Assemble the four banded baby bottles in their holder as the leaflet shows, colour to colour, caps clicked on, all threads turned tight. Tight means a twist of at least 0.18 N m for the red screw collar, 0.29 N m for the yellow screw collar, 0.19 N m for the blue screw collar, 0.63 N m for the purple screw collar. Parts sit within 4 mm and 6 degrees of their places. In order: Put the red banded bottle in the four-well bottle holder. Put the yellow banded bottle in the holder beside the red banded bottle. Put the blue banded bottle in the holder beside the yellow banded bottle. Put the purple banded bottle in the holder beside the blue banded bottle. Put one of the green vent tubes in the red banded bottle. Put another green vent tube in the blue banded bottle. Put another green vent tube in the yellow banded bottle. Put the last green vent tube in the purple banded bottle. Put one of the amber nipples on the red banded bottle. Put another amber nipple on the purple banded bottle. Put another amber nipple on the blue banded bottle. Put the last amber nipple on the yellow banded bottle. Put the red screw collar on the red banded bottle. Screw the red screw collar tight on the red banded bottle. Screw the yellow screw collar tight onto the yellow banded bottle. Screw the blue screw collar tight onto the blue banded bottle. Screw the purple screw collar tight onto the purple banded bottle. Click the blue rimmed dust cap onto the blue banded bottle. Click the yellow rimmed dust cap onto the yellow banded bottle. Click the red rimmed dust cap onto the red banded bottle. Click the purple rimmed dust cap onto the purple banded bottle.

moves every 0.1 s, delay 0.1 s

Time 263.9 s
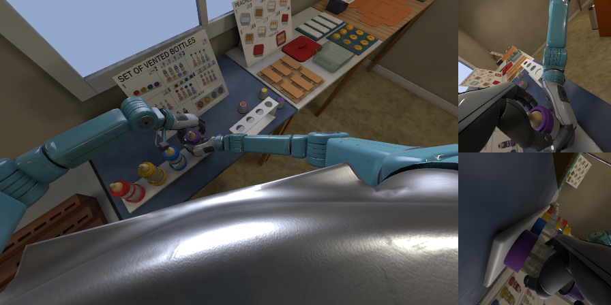C565 R458646331431527567430500429011t514529621i521560622m505549622e565594294 L466629325500600499429499430061t515491625i521415626m504416626e394575261

L500500502501446501500
L500500501500446500500
L500500501500459500500
L500500500500480501500
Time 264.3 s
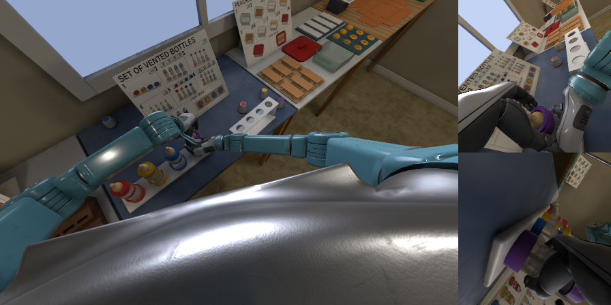C565 R458646331431527567430500429011t514529621i521560622m505549622e565594294 L465628326501600500498500400061t515491625i521415626m504416626e406588257

hold
L500501500500499501500t501499500
hold
Lt501500500m500501500
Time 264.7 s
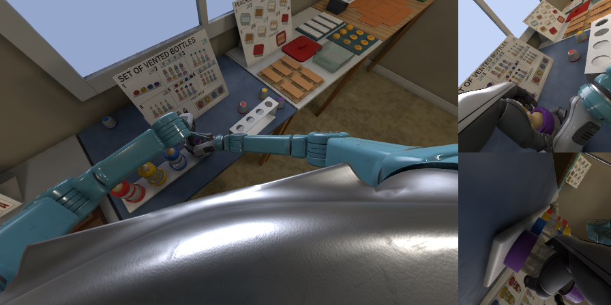C565 R458646331431527567430500429011t514529621i521560622m505549622e565594294 L466628326500600500516500401061t514492625i521415626m504416626e410590258

Lt501501500i500504500m500505500
Lm500505500
Rt503527491i499487496m500496499 Li500504500m500505500
Li500505500m500506500
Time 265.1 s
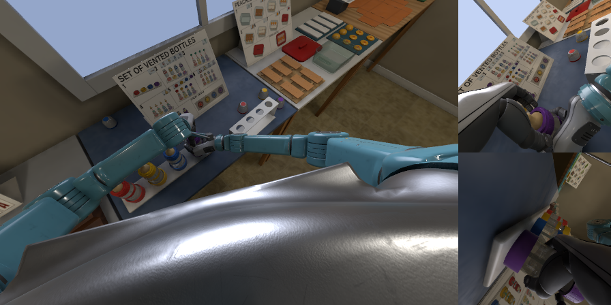C565 R458646331431527567430500428011t514529621i521560622m505549622e565594294 L466628326500600500516500401059t515492625i521418626m504419626e411590258

Li500505500m500506500
Li500505500m500506500
Li500506500m500506500
Li501506500m500506500
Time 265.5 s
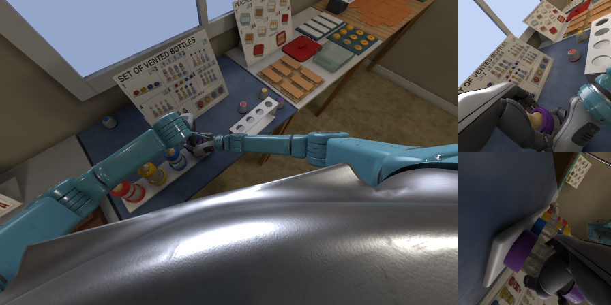C565 R458646331431527567430500429011t515529621i521560622m504550623e565594294 L466628326500600500516500401053t515492625i521424626m504426626e411590258

Ri499488496m500494497 Li501506500m500500499
Lt500496500i500503499m500502499
L500500499t500488499i499506498m500504498
Lt500482498i499510497m500507498
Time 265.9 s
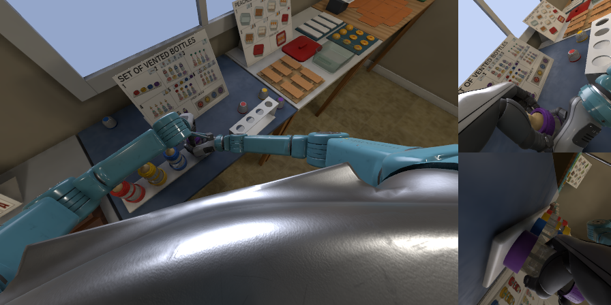C565 R458646331431527567430500429010t515529621i520560622m504550622e565594294 L466628326500600500516500401049t515492625i521428626m504428625e411590258

L500501499500515500500t501482498i499511497
L500501499500537500500t501483499i500512498m501507498
L499500499499551500500t500484499e461472501
L499500498499556500500
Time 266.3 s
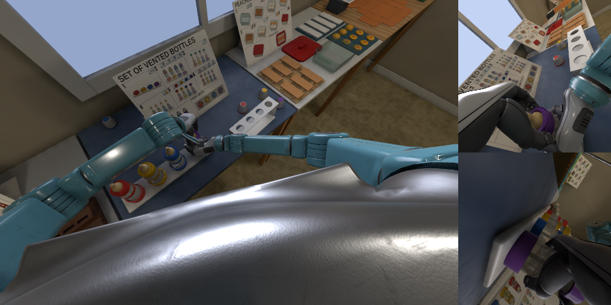C565 R458646331431527568430500429010t515529621i520559621m504549622e565594294 L466629325499600500482500402047t517490624i521428625m504428625e405587257

L499501498499554499500i499512497
L499501499500551499500
L498500499500548499500e495471520
L497500500500547500500
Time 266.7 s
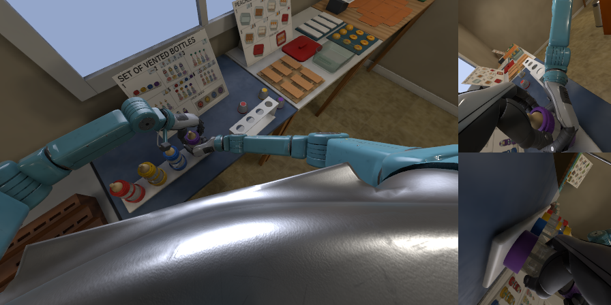C565 R458646331432527568430501429011t515529621i520559621m504550622e565594294 L466629325499600500419499441047t517490624i521428625m504428625e395574262

L497500501500547500500
L498501500499550500500
L498501500499554500500
L497501500500557500500t498485498
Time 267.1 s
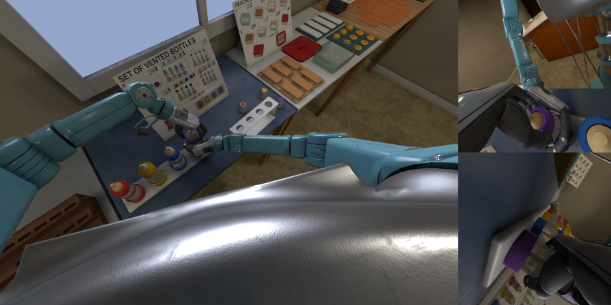C565 R458646331432527568430500429011t515529621i520559621m504550622e565594294 L466629325500600500400500507047t517490625i521428625m504428625e400569271

Ri500489498 L497500501500557500500
L497500501500557500500e555482532
L497500502500557501500
L497500503501557501500
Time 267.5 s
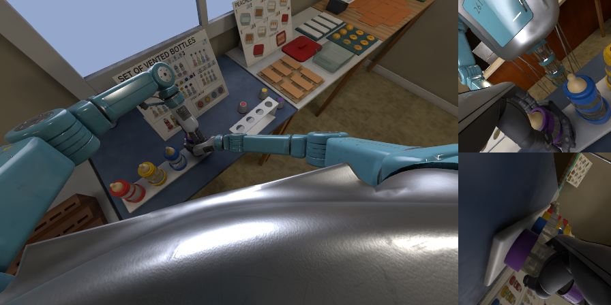C565 R458646332432528568430500429012t515529621i520561623m504550622e565594294 L465629324501600499437501578047t516490624i521428625m504428625e420565284

Ri500486495m501495498 L498500502501557501500
L498500503501557501500
L499500503501556501500
Rt500528490i499489497 L500500503501539501500
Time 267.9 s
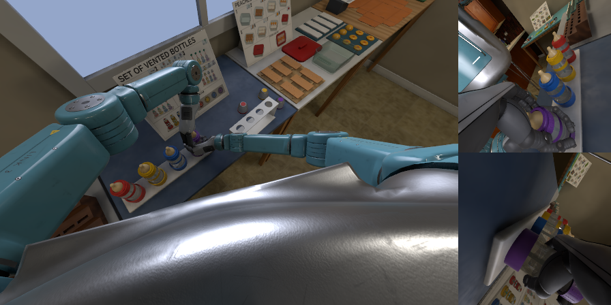C565 R458646332432528567430500429011t516529621i521560622m504549622e565594294 L465629324501600499514501599047t516489624i521427625m504428625e442560290

L500500503501517501500
hold
hold
R500500497501500500500 L500500500500500500500
hold
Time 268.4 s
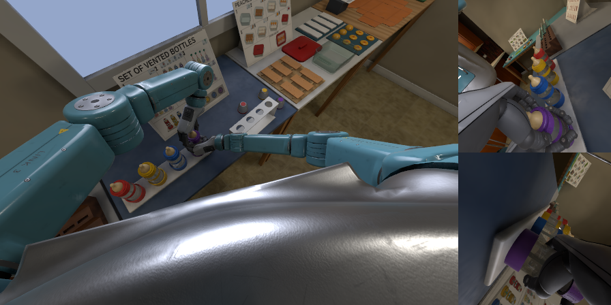C565 R458646332432528567430499429011t515529621i520560622m504549622e565594294 L464629325500600499538501593047t515489624i521427625m504428625e445559290

R500500498
hold
L500500500500500500500
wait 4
L501500502501503500500t500491500i500507499m500504499
